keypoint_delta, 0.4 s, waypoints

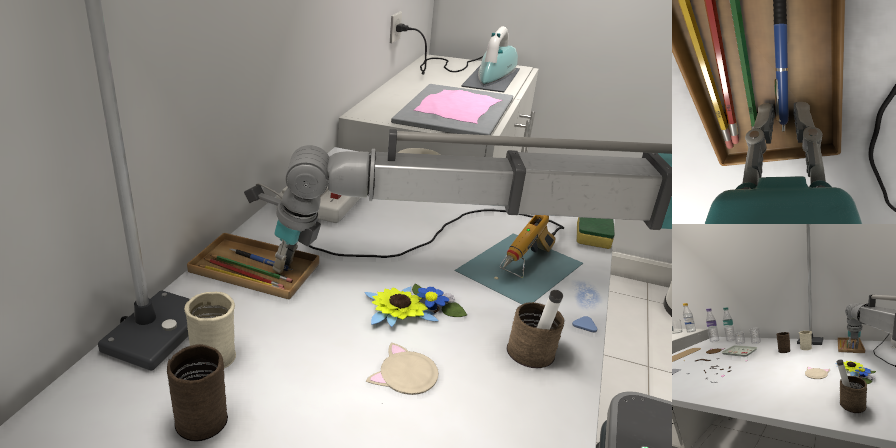R -82 593 918, -24 96 12, 47 0 88, 18. Camera 612, 1 49 87, 100 -2 0

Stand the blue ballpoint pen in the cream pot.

R499501501510500515493500483
